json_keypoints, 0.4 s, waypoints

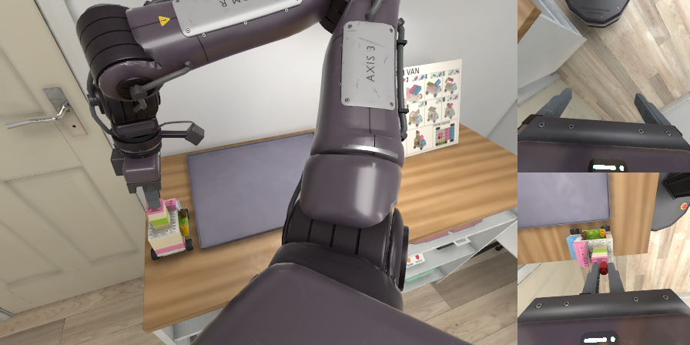R 412 -253 191, 9 8 -99, -70 71 0, 14. L 504 90 140, 0 0 -100, 0 100 0, 110. Base. Head -63 43. Camera 93 -75 545, 33 -65 -69, -89 -46 0
{"right": {"points": [401.4, -262.7, 310.5, 423.9, -265.3, 191.4, 399.9, -240.8, 191.2]}, "left": {"points": [503.9, 89.7, 259.8, 503.6, 154.9, 139.9, 503.7, 24.9, 139.7]}, "base": [0.0, 0.0, 0.000], "head": [-1.098, 0.752]}

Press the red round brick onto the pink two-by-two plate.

{"right": {"points": [401.3, -262.9, 305.1, 419.1, -259.8, 186.0, 405.1, -245.5, 186.0]}, "left": {"points": [504.3, 89.4, 259.8, 503.9, 154.6, 139.9, 503.9, 24.6, 139.7]}, "base": [-0.1, 0.0, 0.000]}
